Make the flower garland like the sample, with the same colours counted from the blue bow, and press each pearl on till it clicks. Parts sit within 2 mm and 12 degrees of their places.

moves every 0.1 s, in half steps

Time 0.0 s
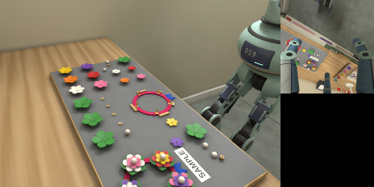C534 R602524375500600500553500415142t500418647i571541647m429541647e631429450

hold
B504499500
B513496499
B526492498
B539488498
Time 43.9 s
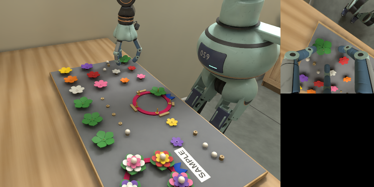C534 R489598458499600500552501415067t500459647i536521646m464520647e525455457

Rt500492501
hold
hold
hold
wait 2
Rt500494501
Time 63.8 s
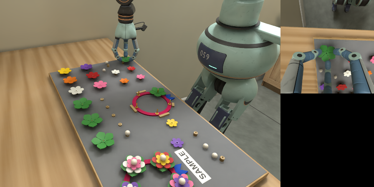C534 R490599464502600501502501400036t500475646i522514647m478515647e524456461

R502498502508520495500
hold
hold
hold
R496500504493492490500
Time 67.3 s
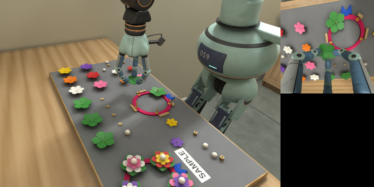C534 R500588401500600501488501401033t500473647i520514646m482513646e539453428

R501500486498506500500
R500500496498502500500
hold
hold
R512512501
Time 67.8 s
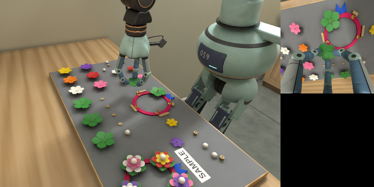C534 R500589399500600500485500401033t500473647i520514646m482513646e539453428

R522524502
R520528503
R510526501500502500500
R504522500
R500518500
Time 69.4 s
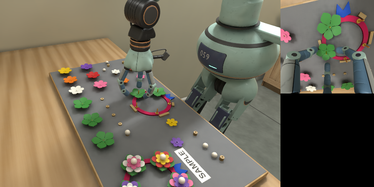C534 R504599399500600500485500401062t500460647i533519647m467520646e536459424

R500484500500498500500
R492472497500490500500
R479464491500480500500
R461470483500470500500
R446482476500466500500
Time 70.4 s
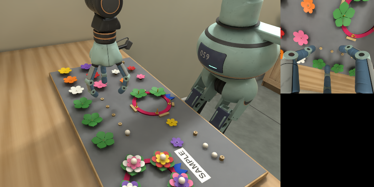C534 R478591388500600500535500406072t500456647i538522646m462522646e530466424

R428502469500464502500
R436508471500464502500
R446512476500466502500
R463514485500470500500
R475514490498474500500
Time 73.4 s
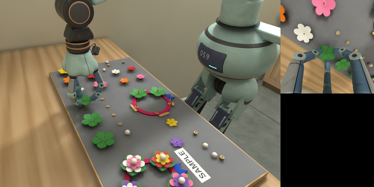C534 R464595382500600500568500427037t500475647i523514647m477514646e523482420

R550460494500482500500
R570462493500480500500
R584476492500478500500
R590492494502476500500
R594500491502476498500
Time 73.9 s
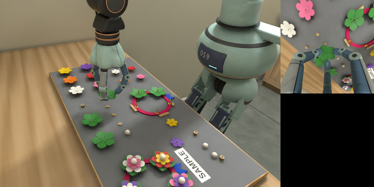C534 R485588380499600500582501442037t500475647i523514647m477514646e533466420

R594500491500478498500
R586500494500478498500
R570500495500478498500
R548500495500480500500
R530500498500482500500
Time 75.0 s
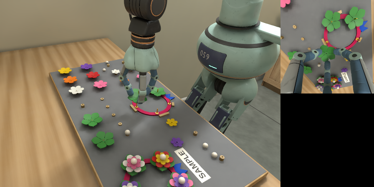C534 R505589380500600500593500463037t500475647i523514647m477514646e542457418

R498528526500496500500
R499524514
R500522504
R500520500
R500522500
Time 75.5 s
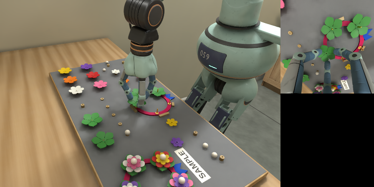C534 R504596383500600500594500465037t500475647i523514647m477514646e540461417

R500524500
R500514500
R500504500
hold
hold
R500502500t500502499i498498499m502498499
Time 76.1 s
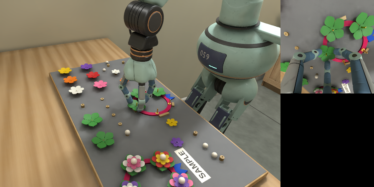C534 R504599383500600500594500465037t500475647i523514647m477514646e539463416

Rt500493500i505502500m495502500
Rt500484500i512506500m488507500
R500498500t500482500i515508500m486508500
R500492500m489506500
R498484498500502500500
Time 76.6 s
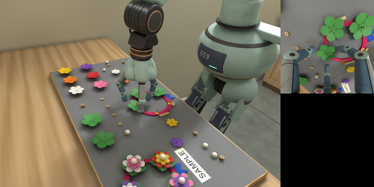C534 R504598383500600500593500464069t500457647i537521646m464521646e539462417

R494472494500510500500t500498500i502501500
R485464491500522500500
R471470482500530500500
R458484475500534498500
R448494468500538498500
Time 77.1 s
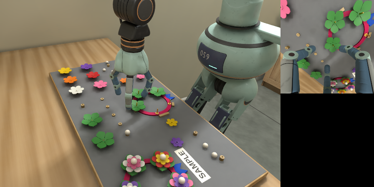C534 R497592379500600500582500443071t500456647i538522646m462522646e539461418

R443498466500538500500
R443498464500536500500
R443500464500536500500
R443502464500538502500
R445504464500538502500
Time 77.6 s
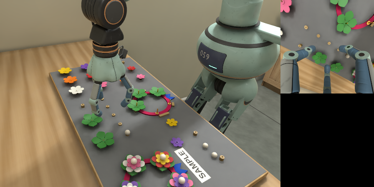C534 R482592369500600501557500418071t500456647i538522646m462522646e533473414

R452506467498536500500
R458512473498536500500
R469514482500532502500
R481512489500526502500
R492506495498516500500
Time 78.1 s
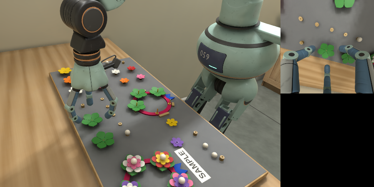C534 R473595363500600500531500405071t500456647i538522646m462522646e529484411

hold
hold
R500500500
R500502500t500505500i496498500m504498500
R500510500
R500516500t500505500i496498500m504498500
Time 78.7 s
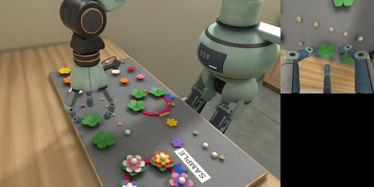C534 R473595363500600500530500405068t500458647i536521647m464521646e528485411

R498518498t500505500i496497500m504498500
R498514498t500505500i496497500m504498500
R500510500t500505500i496497500m504498500
Rt500505500i496498500m504498500
R500502500t500505500i496498500m504498500
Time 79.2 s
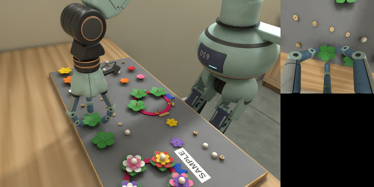C534 R473599363500600500530500405053t500467647i530517647m470518646e528488411

R500502500t500505500i496498500m504498500
Rt500505500i496498500m504498500
Rt500505500i496498500m504498500
Rt500505500i496498500m504498500
Rt500505500i496498500m504497500
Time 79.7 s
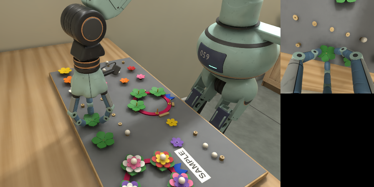C534 R473599363500600500530500405039t500475647i525514647m475515646e528488411

Rt500505500i496498500m504497500
Rt500501500i499499500m500499500
R500500500t500504498i496497498m504497498
R500494500
R502486500
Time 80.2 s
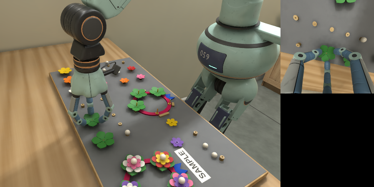C534 R473598363500600500530500405037t500475647i523514647m476514647e528487411

R512474503500504500500
R527466508500510500500
R549458512500516500500
R567460517502518500500
R584476522502518500500
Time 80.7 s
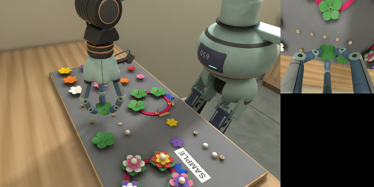C534 R483589366500600500520500402036t500476647i523515646m478513646e534473413

R592492525500520500500
R594500527500520498500
R592500525500518498500
R582500522500518498500
R570500519502518498500
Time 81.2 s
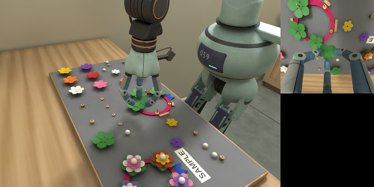C534 R507588373500600500502500400034t500476647i523515646m480511645e544458415

R549500512502516498500
R529500508500514500500
R512502503500508500500
hold
R500500500
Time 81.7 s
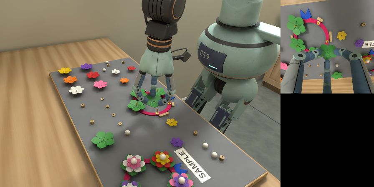C534 R514588375500600500492500400034t500476647i523515646m480511645e547455415

hold
R502502502500502500500
R513514507499512508500
R523524510497522514500
R521526509497518512500
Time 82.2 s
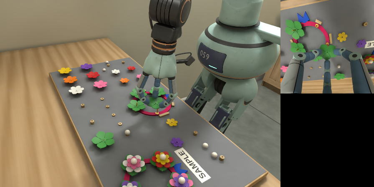C534 R517591376494600499484499401034t500476647i523515646m480511645e549455414

R510524503496510506500
R502520502
R500518502
R500522500
R500524500
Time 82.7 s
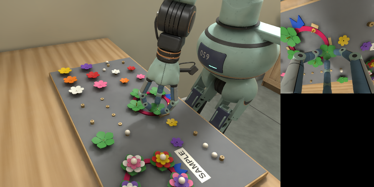C534 R518597377492600498479496402034t500476647i523515646m480511645e548458412

R500516500
hold
hold
R500500500
R500502500t500498500i501499500m496503501
Rt500488500i509503500m488507501
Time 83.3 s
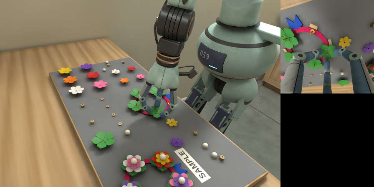C534 R518599377492600498480497402034t500476647i523515646m480512645e547459411

R500498500t500481500i515507500m483510501
R500492500t500483500m485508501
R498484498
R489472491i504502500
R479464481502496498500
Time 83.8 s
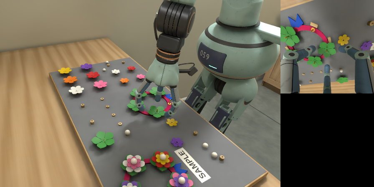C534 R517596376492600498480496402071t500456647i537522646m462521647e548457412

R459472465502494496500
R444484448502494496500
R431494437502496496500
R423498431500496496500
R421500430500494496500
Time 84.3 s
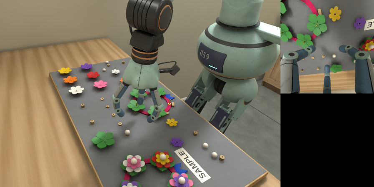C534 R502592362496600499484499401072t500456647i538522647m462522647e543466409

R423502431500494496500
R431508437500494498500
R440512446500494498500
R457512461500496498500
R472512476500496498500
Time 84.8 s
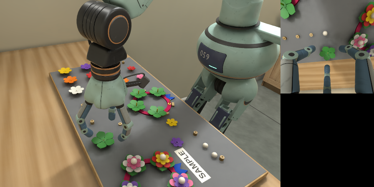C534 R485594346500600501490501401072t500456647i538522647m462522647e536487403

R487506489
hold
hold
R500500500
R500502500t500505500i496498500m505498500
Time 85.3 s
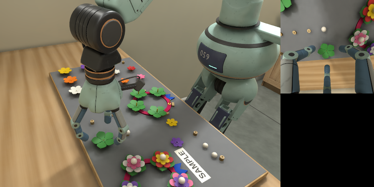C534 R484595345500600500491500400072t500456647i538522647m462522647e535491402

R500510500
R498516500t500505500i496498500
R498518498t500505500i496497500m504497500
R500514498t500505500i496497500m504497500
R500510500t500505500i496497500m504497500
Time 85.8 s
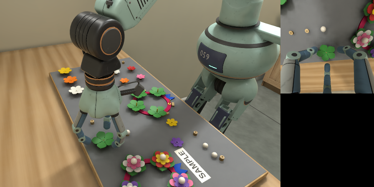C534 R483598345500600500491500400058t500464647i533519647m468518647e534493401

R500504500t500505500i496498500m505498500
R500502500t500505500i495498500m505498500
Rt500505500i496498500m505498500
Rt500505500i496498500m504497500
Rt500505500i496497500m504497500
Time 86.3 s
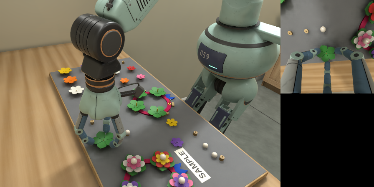C534 R483599345500600500491500400044t500471647i527515647m475515647e534494401

Rt500505500i496498500m504497500
Rt500505500i496498500m504497500
Rt500505500i496498500m502499500
Rt500500499i498499500m500500499
Rt500504498i496497498m505497498
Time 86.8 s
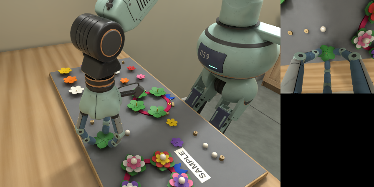C534 R483599345500600500491500400037t500475647i523514647m477514647e534494401

hold
hold
R500494500
R502486502
R511474511
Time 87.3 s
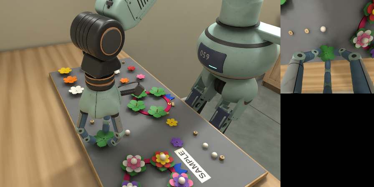C534 R483598345500600500491500400036t500475647i521515646m478514647e535493402

R522464522
R539458539
R554462556500498500500
R567476567
R574492575
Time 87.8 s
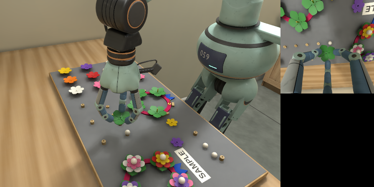C534 R495589357499600500491500400036t500475647i521514646m478514647e540471408

R578500579
R578500579
R580500576
R578502575
R567502567
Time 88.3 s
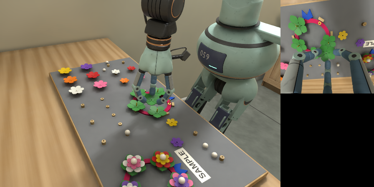C534 R516588378499600499491499400036t500475647i521514646m478514647e548453417

R554502556
R539500539
R524500524
R511500511
R504500504
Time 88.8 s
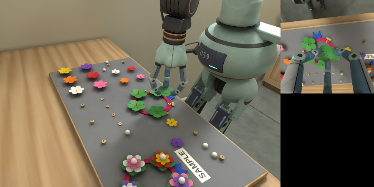C534 R525588388500600500491500400036t500475647i521514646m479514647e551448420

hold
hold
R514514503500496500500
R529526508500494500500
R525530508
